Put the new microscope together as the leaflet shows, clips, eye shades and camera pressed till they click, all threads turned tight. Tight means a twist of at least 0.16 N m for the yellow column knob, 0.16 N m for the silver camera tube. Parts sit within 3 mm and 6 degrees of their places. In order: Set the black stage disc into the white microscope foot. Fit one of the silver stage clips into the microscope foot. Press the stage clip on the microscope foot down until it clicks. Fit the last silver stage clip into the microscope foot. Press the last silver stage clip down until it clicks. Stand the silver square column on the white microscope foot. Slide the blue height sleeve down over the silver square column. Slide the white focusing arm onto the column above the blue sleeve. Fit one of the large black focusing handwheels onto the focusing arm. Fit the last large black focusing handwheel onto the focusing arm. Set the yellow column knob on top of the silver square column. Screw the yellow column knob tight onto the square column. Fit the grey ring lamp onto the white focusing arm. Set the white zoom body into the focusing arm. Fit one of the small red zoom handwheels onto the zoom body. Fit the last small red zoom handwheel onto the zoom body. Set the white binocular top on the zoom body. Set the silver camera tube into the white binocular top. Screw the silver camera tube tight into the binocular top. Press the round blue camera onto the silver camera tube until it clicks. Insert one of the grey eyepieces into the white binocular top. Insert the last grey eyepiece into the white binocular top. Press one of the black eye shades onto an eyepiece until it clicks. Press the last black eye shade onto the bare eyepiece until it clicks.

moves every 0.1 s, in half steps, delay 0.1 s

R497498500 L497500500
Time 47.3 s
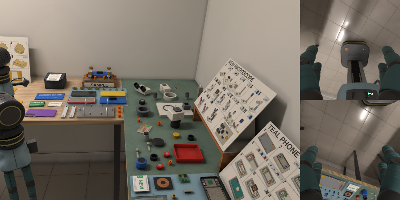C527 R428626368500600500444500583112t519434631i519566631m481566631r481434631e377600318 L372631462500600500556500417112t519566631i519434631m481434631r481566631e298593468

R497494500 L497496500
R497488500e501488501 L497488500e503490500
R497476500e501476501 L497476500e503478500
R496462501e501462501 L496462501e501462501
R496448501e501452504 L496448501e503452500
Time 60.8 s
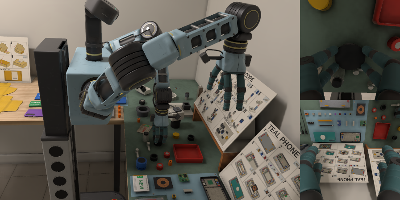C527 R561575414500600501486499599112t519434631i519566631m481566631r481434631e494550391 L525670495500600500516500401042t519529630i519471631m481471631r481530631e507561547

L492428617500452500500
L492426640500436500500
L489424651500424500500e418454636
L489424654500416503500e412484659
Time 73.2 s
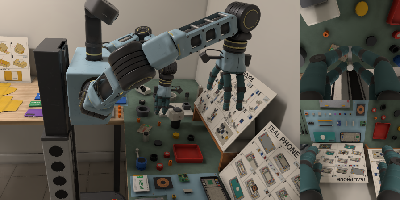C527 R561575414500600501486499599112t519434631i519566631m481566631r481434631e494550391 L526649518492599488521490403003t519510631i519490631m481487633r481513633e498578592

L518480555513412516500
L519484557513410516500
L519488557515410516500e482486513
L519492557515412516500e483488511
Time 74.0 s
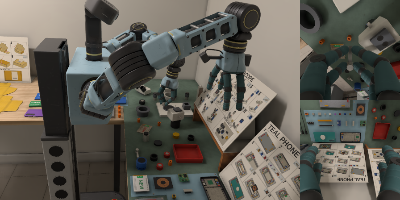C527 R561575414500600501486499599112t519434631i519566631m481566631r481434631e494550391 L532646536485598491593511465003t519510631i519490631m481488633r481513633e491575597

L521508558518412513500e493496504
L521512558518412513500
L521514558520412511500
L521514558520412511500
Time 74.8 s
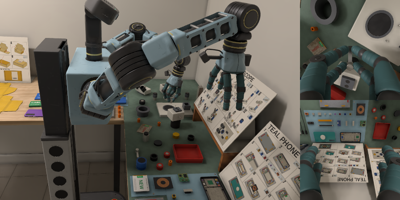C527 R561575414500600500486500599112t519434631i519566631m481566631r481434631e494550391 L539650555479597493577521560003t519510631i519490631m481487633r481513633e489576599

L523526567524412510500
L525528571524412510500e507528504
L526530575525414509500e508530503
L528532579525414509500
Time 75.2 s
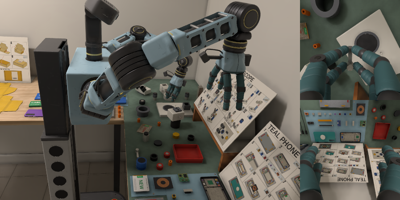C527 R561575414500600500486500599112t519434631i519566631m481566631r481434631e494550391 L543654565475597494538515591003t519510631i519490631m481487633r481513633e490580600

L528536579524420507500
L526540575523430506500
L518544555517452503500e511534497
L510544533
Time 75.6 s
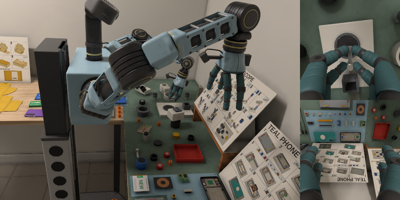C527 R561575415500600500486500599112t519434631i519566631m481566631r481434631e494550391 L548660578473596495495504600003t519510631i519490631m481487633r481513633e491584600

L503534514
hold
hold
hold
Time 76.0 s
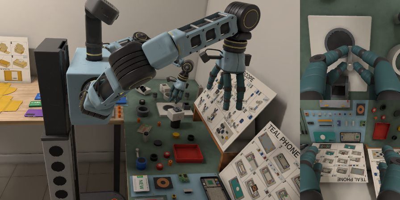C527 R561575415500600500486500599112t519434631i519566631m481566631r481434631e494550391 L549666581473596496488501599003t519510631i519490631m481487633r481513633e493588600

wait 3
L499500499500500503500
L499506499499500510500
L500510497498500513500
L500512497
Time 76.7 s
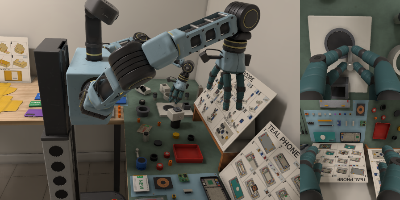C527 R561575415500600500486500599112t519434631i519566631m481566631r481434631e494550391 L549666581470595496488501599003t519510631i519490631m481487633r481513633e493589600

L500512497
L499510499
L497510500
L497510500
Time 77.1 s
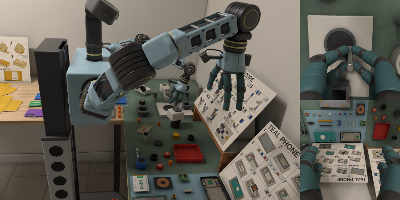C527 R561575414500600500486500599112t519434631i519566631m481566631r481434631e494550391 L549668580467594495488501599003t519510631i519490631m481488633r481513633e496590598

L499514501
L499516501
L499498501
L499496501
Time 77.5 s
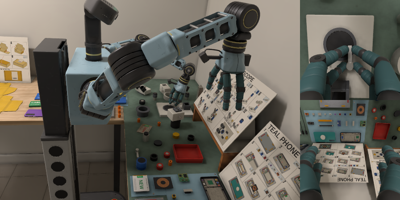C527 R561575414500600501486499599112t519434631i519566631m481566631r481434631e494550392 L549669580468595496488500599003t519510631i519490631m481487633r481513633e496591597

hold
hold
hold
hold
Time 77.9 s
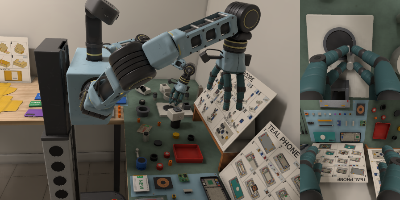C527 R561575415500600500486500599112t519434631i519566631m481566631r481434631e494550391 L549669580468595496488500599003t519510631i519490631m481487633r481513633e496591598

hold
L500498500
L500494500501502504500
L504494501513510524500
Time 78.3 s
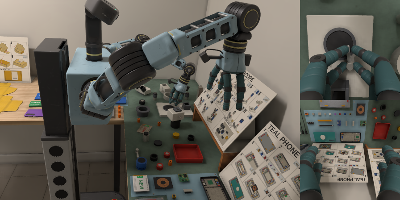C527 R561575414500600500486500599112t519434631i519566631m481566631r481434631e494550391 L549668580468594496488500599003t519510631i519490631m481487633r481513633e496591598

L508494500525518545500
L510494496525518545500
L507496493
L500500494508506514500
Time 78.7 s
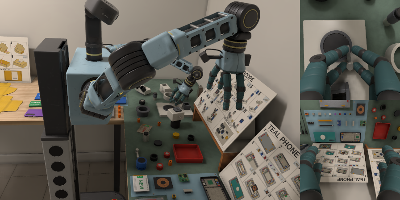C527 R561575414500600500486500599112t519434631i519566631m481566631r481434631e494550392 L550668581449586508497489599003t519510631i519490631m481487633r481513633e505594587

L496506499
L496508501501502501500
L497510500
L499512501
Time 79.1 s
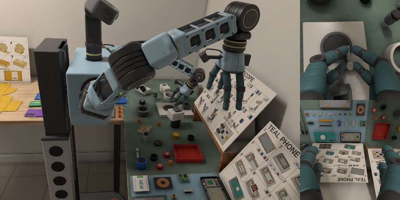C527 R561575414500600500486500599112t519434631i519566631m481566631r481434631e494550391 L550668580446584510499487599003t519510631i519490631m481488633r481513633e508596583

L499516501
L499500501
hold
hold
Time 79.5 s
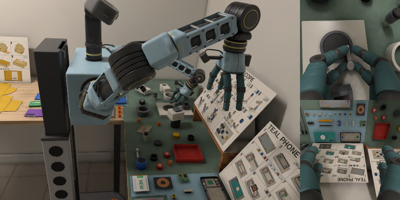C527 R561575414500600501486499599112t519434631i519566631m481566631r481434631e494550391 L551669580446584511499487599003t519510631i519490631m481488632r481514633e508597582

hold
hold
hold
hold
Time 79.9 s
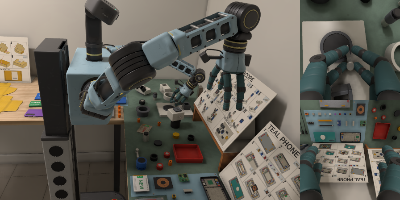C527 R561575414500600500486500599112t519434631i519566631m481566631r481434631e494550391 L551669580446584511499487599003t519510631i519490631m481488632r481514633e508596582

L497496500
L497494500503500500500
L497494494528508506500
L497498489558514513500
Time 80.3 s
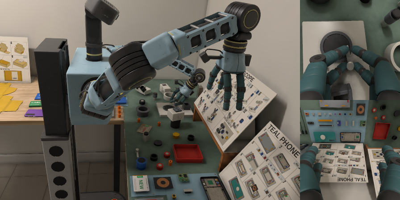C527 R561575414500600500486500599112t519434631i519566631m481566631r481434631e494550391 L550668580446584512499486599003t519510631i519490631m481488632r481514633e508596583

L499500487558514513500
hold
L499502496
L497508500
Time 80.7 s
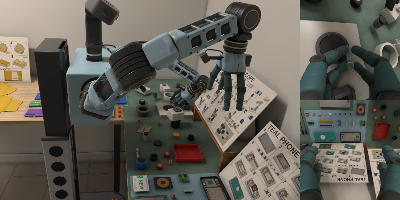C527 R561575414500600501486499599112t519434631i519566631m481566631r481434631e494550391 L551668579443574536507461592003t519510631i519490631m481488632r481514633e512597574

L497510503
L499512501
L497512500
L497514500
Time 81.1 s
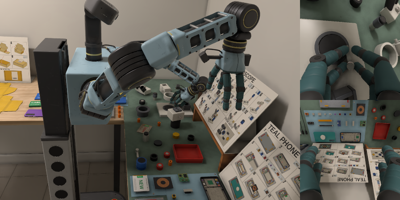C527 R561575414500600501486499599112t519434631i519566631m481566631r481434631e494550391 L551669579443573537507459591003t519510631i519490631m481489632r481514633e513598572

L499498501
hold
hold
hold
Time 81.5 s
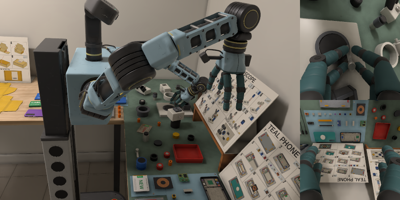C527 R561575414500600501486499599112t519434631i519566631m481566631r481434631e494550392 L551669579443573537507459591003t519510631i519490631m481490632r481515633e513599572

L496500501500500500500
L496500501
L496500501500502494500
L493504501497506477500
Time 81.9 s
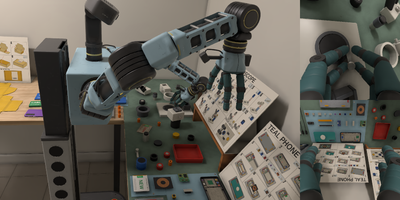C527 R561575414500600500486499599112t519434631i519566631m481566631r481434631e494550391 L551669579443573537508459591003t519510631i519490631m481490632r481515633e513598572

L489506500496508462500
L487506498493506465500
L490508499495504477500
L496508499
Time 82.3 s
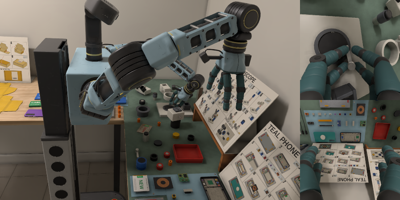C527 R561575414500600501486499599112t519434631i519566631m481566631r481434631e494550391 L550670579457582538504460591003t519510631i519490631m481490632r481515633e509592581

L499510499
hold
hold
hold
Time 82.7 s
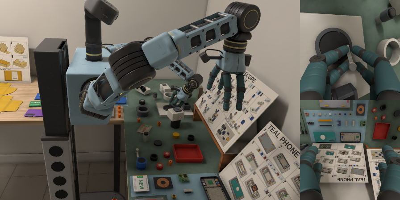C527 R561575414500600501486499599112t519434631i519566631m481566631r481434631e494550392 L550670579459583538504460592003t519510631i519490631m481491631r481517634e508591583

hold
hold
hold
L499502501
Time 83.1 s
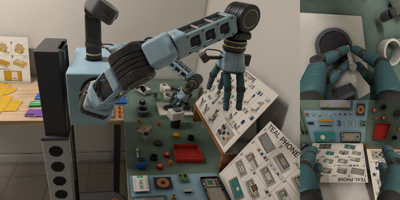C527 R561575414500600501486499599112t519434631i519566631m481566631r481434631e494550392 L550671579459583538504460592003t519510631i519490631m481492631r481517634e508591583

hold
L499500501
L496498501
hold
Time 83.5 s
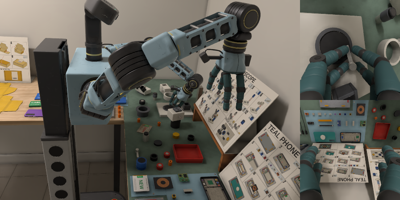C527 R561575414500600501486499599112t519434631i519566631m481566631r481434631e494550392 L550670579459583538504460592003t519510631i519490631m481491631r481517634e508591583

L494498503
L497498506
hold
L497502503
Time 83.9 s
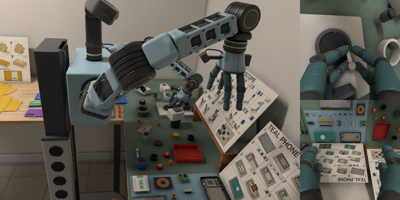C527 R561575414500600500486499599112t519434631i519566631m481566631r481434631e494550392 L549670579459583538504460592003t519510631i519490631m481490632r481516633e507590583

L497504500
hold
L499504501
L497504503
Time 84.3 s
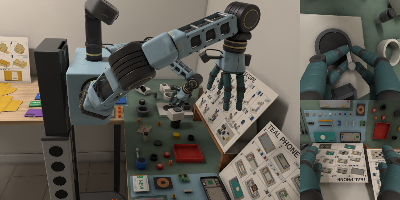C527 R561575414500600501486499599112t519434631i519566631m481566631r481434631e494550391 L549670579459583538504460592003t519510631i519490631m481490632r481515633e507590583

hold
L500502503
L501500501
hold
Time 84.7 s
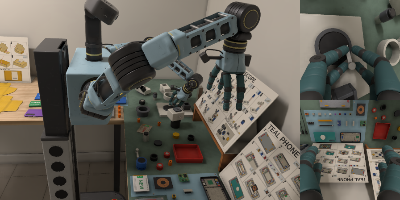C527 R561575414500600501486499599112t519434631i519566631m481566631r481434631e494550391 L550670579459583538504460592003t519510631i519490631m481490632r481515633e507591583

L501498501
hold
L500502500
hold
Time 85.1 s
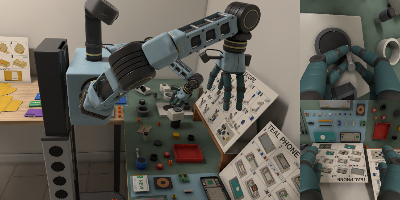C527 R561575414500600500486499599112t519434631i519566631m481566631r481434631e494550392 L550670579459583538504460592003t519510631i519490631m481490632r481515633e508591583

L499504499
L499504501
hold
L497504500m500501499
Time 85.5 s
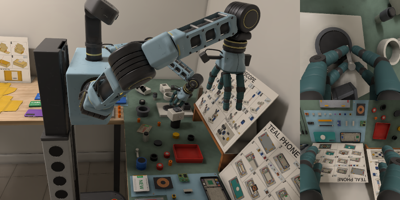C527 R561575414500600501486499599112t519434631i519566631m481566631r481434631e494550392 L550670579459583538504460592003t519510631i519490631m481490632r481515633e508591582

L497502500
L499500499
L497500500m500503499r500487495
L494500497m500505499r500489496
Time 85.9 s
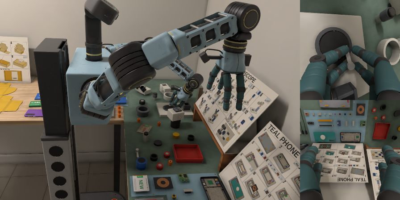C527 R561575414500600500486500599112t519434631i519566631m481566631r481434631e494550392 L550670579459583538504460592003t519510631i519490631m481488631r481514633e508591582

L493498496m500507499r500491497
hold
L493498499
L491498503
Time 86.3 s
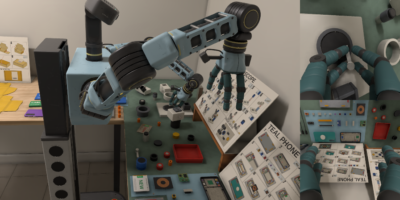C527 R561575414500600500486499599112t519434631i519566631m481566631r481434631e494550392 L550670578459583538504460592003t519510631i519490631m481488632r481514633e508590583

L494500503
L497502503
L497504503
L499504501
hold
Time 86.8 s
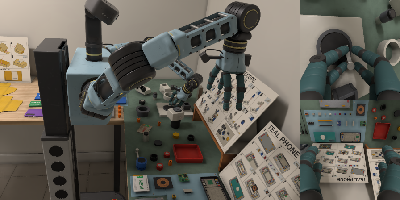C527 R561575414500600501486499599112t519434631i519566631m481566631r481434631e494550391 L549670578459583538504460592003t519510631i519490631m481488632r481515633e507590583

L497504503
hold
L496500504
L496500507
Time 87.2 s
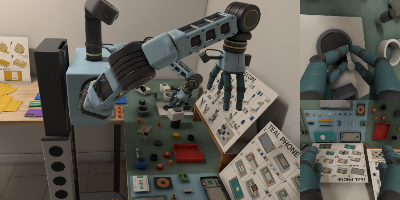C527 R561575414500600501486499599112t519434631i519566631m481566631r481434631e494550391 L549670578459583537504460592003t519510631i519490631m481489632r481515633e507590583

hold
L496498507
hold
L497502503
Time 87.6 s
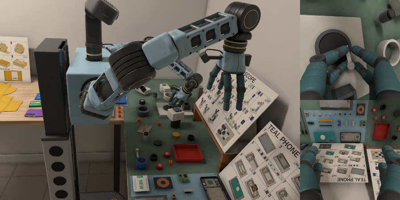C527 R561575414500600500486499599112t519434631i519566631m481566631r481434631e494550391 L549670579459583537504461592003t519510631i519490631m481488632r481515633e507590583

Lm500504498r500491497
L497504500m500505497r500492497
L499504501
L500504500m500507496r500493497
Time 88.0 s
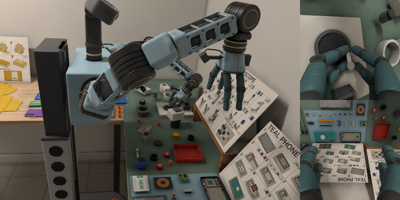C527 R561575414500600501486499599112t519434631i519566631m481566631r481434631e494550391 L549670579459583538504460592003t519510631i519490631m481488632r481515633e507590583

Lm500509496
L499504499m500510496r500493498
L499504501
hold
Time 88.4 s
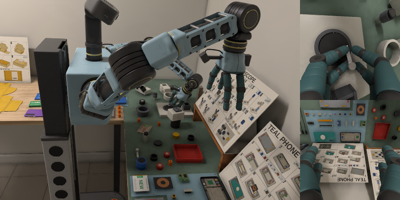C527 R561575414500600501486499599112t519434631i519566631m481566631r481434631e494550392 L549670579459583538504460592003t519510631i519490631m481490630r481516633e507591583

L497504503
hold
L497506503
L497506503499500501500
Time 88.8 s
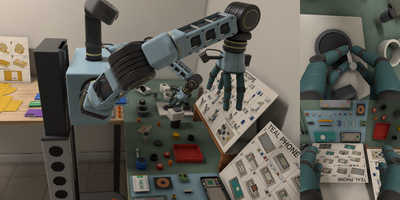C527 R561575414500600501486499599112t519434631i519566631m481566631r481434631e494550392 L549671579459583538504460592003t519510631i519490631m481491630r481517634e507591583

hold
L497508503497502503500m500498503r500491498
L497508503496502501500m500499502r500492497
L497506503496502501500m500500502r500492498
